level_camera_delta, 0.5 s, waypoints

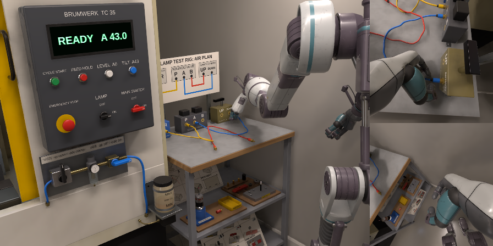R 610 556 1495, -76 66 1, 47 54 69, 15, tips 24 33 133, 26 83 135, 8 55 93. L 272 604 2078, -10 75 66, 47 -54 69, 14, tips 23 -34 134, 26 -82 135, 9 -55 87. Base. Camera 645, -2 29 96, 100 5 0

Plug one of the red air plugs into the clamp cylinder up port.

R500500500500500500501t500500500i500500501m500500500 L516466480500526499502t502502499i500499500m499501506 B500500500
